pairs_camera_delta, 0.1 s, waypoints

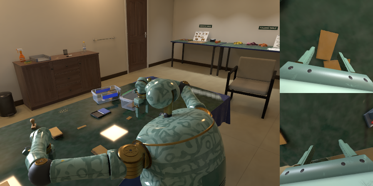R 18 136 1303, 1 92 38, 70 -28 66, 80. L -476 404 1013, 1 92 39, 0 -39 92, 75. Base. Camera 800, -1 -93 -38

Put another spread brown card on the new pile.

R: position x=+0 y=+0 z=+0 | L: position x=-3 y=+31 z=+13 rotation rx=+0.0 ry=+0.0 rz=+0.1 | base forward=+0 left=-1 turn_left=+0.0
